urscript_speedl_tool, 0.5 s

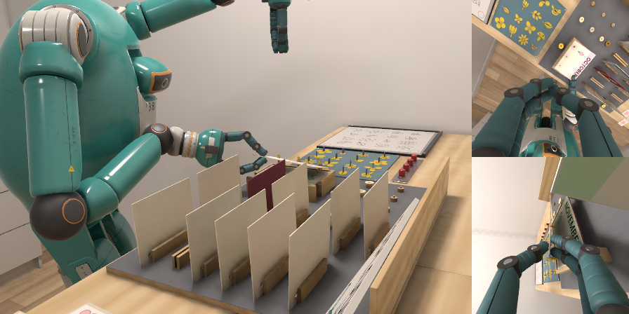R 42 279 1024, 97 23 6, -21 94 -27, 0, tips 0 -10 145, 12 8 146, -12 7 146. L 106 38 1136, 0 100 0, 3 0 -100, 0, tips 0 5 145, 12 -3 146, -12 -3 146. Base. Camera 375, -1 26 97, 100 5 0

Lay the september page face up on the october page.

speedl(in_tool([-0.001, 0.000, -0.002, 0.00, 0.00, 0.00]), a=5) # right
rq_move(232) # right
set_thumb([0.000, -0.009, 0.000]) # right
set_index([0.000, 0.011, 0.000]) # right
set_middle([0.000, 0.010, 0.000]) # right
speedl(in_tool([0.000, 0.000, 0.000, 0.00, 0.00, 0.00]), a=5) # left
rq_move(255) # left
set_thumb([0.000, 0.000, 0.000]) # left
set_index([0.000, 0.000, 0.000]) # left
set_middle([0.000, 0.000, 0.000]) # left
set_base([0.000, 0.000, 0.000])
